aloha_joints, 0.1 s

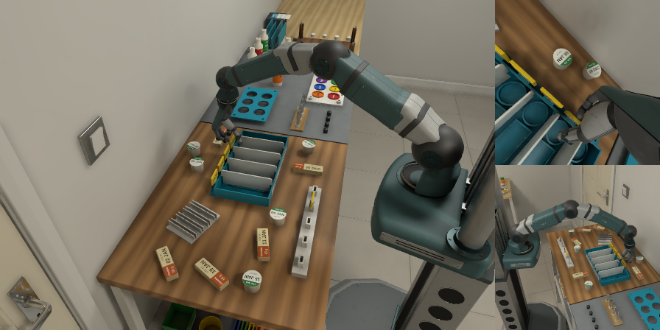R joints 5 57 62 55 -18, 674 -47 60, -51 -15 -85, 83 19 -53, 16, tips 25 20 127, 18 59 108, 6 44 74. Torso joints 667. Base. Camera 107 856 866, 37 -66 -65, -87 -49 -1
[0.082, 1.003, 1.089, 0.961, -0.321, 0.17, 0.025, 0.020, 0.127, 0.018, 0.059, 0.108, 0.006, 0.044, 0.074, 0.667, 0.000, 0.000, 0.000]

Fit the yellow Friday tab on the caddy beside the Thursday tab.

[0.082, 1.003, 1.089, 0.961, -0.322, 0.05, 0.017, 0.032, 0.125, 0.018, 0.060, 0.108, 0.006, 0.044, 0.075, 0.667, 0.000, 0.000, 0.000]
